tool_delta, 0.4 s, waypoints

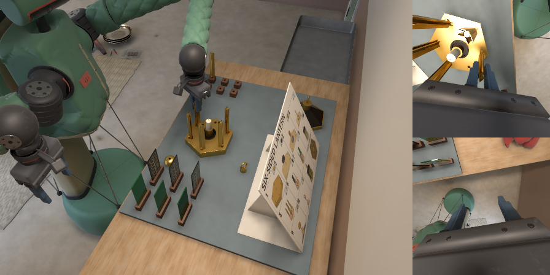R -393 644 422, 0 100 0, -30 0 -96, 72. L -62 781 835, 0 100 0, -63 0 77, 13. Base. Camera 918, -3 75 66, 100 3 0

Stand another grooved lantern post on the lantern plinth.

R500500500 L500500500500500501517 B500500500
